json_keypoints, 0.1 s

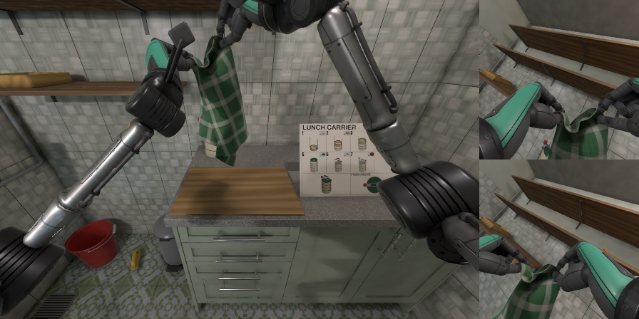R 590 39 1443, 65 47 -60, 48 36 80, 0, tips 16 41 123, 16 55 124, 7 45 63, -10 43 56, -22 42 51. L 584 117 1407, 92 -39 -1, -32 -76 -57, 0, tips 12 -38 125, 17 -51 125, 6 -45 63, -10 -43 56, -22 -42 51. Base. Head 0 27. Camera 115 0 1405, 87 0 -50, 0 -100 0
{"right": {"points": [512.2, -17.9, 1514.9, 584.9, 35.2, 1435.0, 594.6, 42.3, 1451.0], "thumb": [16.0, 40.6, 122.6], "index": [16.4, 54.9, 124.0], "middle": [6.7, 44.8, 62.6], "ring": [-10.0, 42.6, 56.0], "little": [-21.8, 41.8, 50.7]}, "left": {"points": [473.9, 163.9, 1408.1, 581.2, 109.7, 1401.3, 587.7, 124.8, 1412.7], "thumb": [12.2, -38.5, 125.2], "index": [16.7, -50.5, 125.4], "middle": [6.3, -44.9, 62.6], "ring": [-10.1, -43.0, 55.8], "little": [-22.0, -42.0, 50.8]}, "base": [0.0, 0.0, 0.000], "head": [0.001, 0.470]}

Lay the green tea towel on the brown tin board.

{"right": {"points": [514.3, -20.8, 1514.1, 583.9, 35.5, 1433.5, 593.4, 43.0, 1449.5], "thumb": [17.0, 53.5, 117.5], "index": [18.4, 41.9, 118.8], "middle": [6.6, 44.7, 62.8], "ring": [-10.2, 42.8, 55.8], "little": [-21.4, 41.8, 50.6]}, "left": {"points": [471.3, 171.1, 1426.0, 577.2, 115.2, 1413.4, 584.0, 128.7, 1426.5], "thumb": [17.3, -60.3, 117.0], "index": [20.8, -30.2, 116.2], "middle": [6.3, -44.8, 62.8], "ring": [-10.2, -43.3, 55.7], "little": [-21.3, -41.3, 51.2]}, "base": [-0.1, 0.0, 0.000], "head": [-0.001, 0.472]}
